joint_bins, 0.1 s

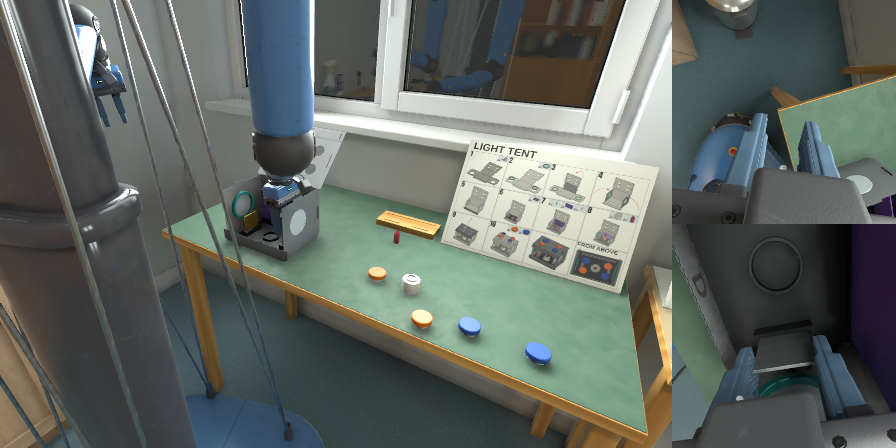R joints -22 -2 84 -3 -85 -47, 388 -101 66, -1 -6 -100, 94 -34 1, 49. L joints 23 -6 134 0 -110 22, 392 347 319, 28 12 -95, 69 -71 12, 30. Torso joints 797. Base. Camera -435 -394 528, 87 17 -47, 20 -98 2

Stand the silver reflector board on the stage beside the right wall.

132 126 128 132 132 124 178 128 128 128 128 128 128 81 128 128 128 128
